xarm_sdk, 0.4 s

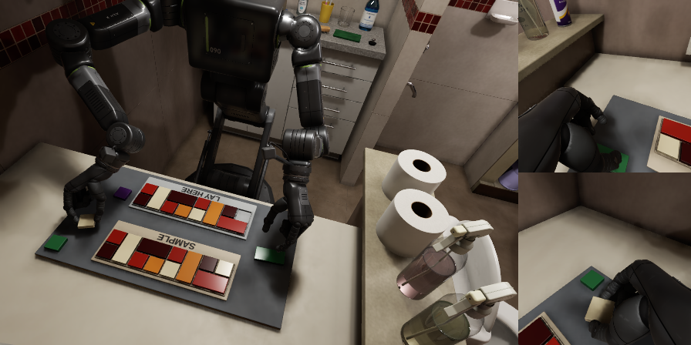R 647 -178 852, 53 21 -82, 40 -92 2, 19, tips 15 22 124, 14 69 126, 7 44 68, -10 41 61, -21 40 55. L 599 281 915, 35 -35 -87, -72 -70 -1, 26, tips 15 -18 125, 15 -76 126, 7 -44 74, -10 -40 66, -21 -39 60. Base. Camera 985 270 1515, -69 -8 -72, -23 97 11
right.set_servo_cartesian([646.6, -178.2, 851.8, 178.6, -35.1, 24.1])
right.set_gripper_position(169)
right.move_thumb(15.0, 22.3, 124.3)
right.move_index(14.4, 69.2, 125.7)
right.move_middle(6.8, 43.5, 68.1)
right.move_ring(-9.9, 40.8, 60.9)
right.move_little(-21.4, 40.2, 55.0)
left.set_servo_cartesian([599.3, 281.2, 914.6, -179.6, -29.9, -45.9])
left.set_gripper_position(234)
left.move_thumb(14.9, -18.2, 124.6)
left.move_index(14.6, -75.5, 125.5)
left.move_middle(6.7, -43.7, 73.7)
left.move_ring(-9.8, -40.2, 65.6)
left.move_little(-21.4, -39.0, 59.6)
base.move(0.0, 0.0, 0.0)

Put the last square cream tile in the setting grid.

right.set_servo_cartesian([603.8, -69.2, 864.1, 176.7, -35.7, 44.1])
right.set_gripper_position(39)
right.move_thumb(15.2, 29.1, 123.0)
right.move_index(15.0, 62.8, 124.5)
right.move_middle(6.7, 43.5, 68.5)
right.move_ring(-10.0, 40.5, 60.8)
right.move_little(-21.2, 40.1, 55.2)
left.set_servo_cartesian([599.3, 281.2, 914.5, -179.7, -29.9, -45.9])
left.set_gripper_position(233)
left.move_thumb(15.0, -18.4, 124.6)
left.move_index(14.6, -75.1, 125.5)
left.move_middle(6.7, -43.8, 73.8)
left.move_ring(-9.9, -39.8, 65.4)
left.move_little(-21.1, -39.0, 59.7)
base.move(0.0, 0.1, 0.0)
